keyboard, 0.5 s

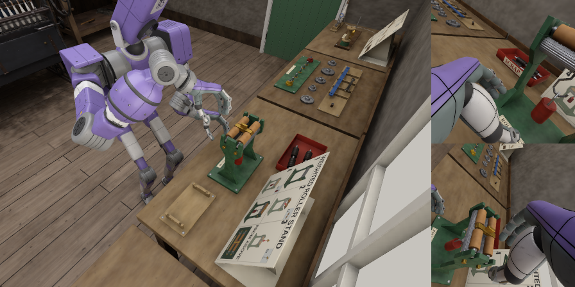R 9 488 576, 29 93 -22, 77 -9 64, 45, tips 15 17 124, 21 77 125, 4 77 125, -13 78 122. L 39 726 725, 41 58 -70, -86 0 -51, 60, tips 15 -9 124, 21 -84 126, 4 -84 125, -13 -85 122. Base. Camera 835, 2 73 68, 100 -3 0

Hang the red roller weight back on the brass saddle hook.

R> a1
